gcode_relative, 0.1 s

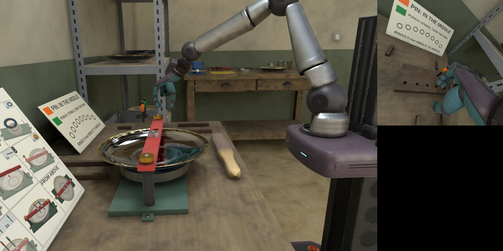R 575 -276 924, 0 0 -100, 90 -43 0, 44, tips 15 17 124, 24 76 125, 6 76 126, -10 40 66, -22 39 59. Base. Camera 530 814 1147, -5 -96 -28, -100 5 -1

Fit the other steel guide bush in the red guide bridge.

G91 G1 X6.4 Y-25.8 Z-8.0 A0.3 B0.0 C-2.3 S43.8
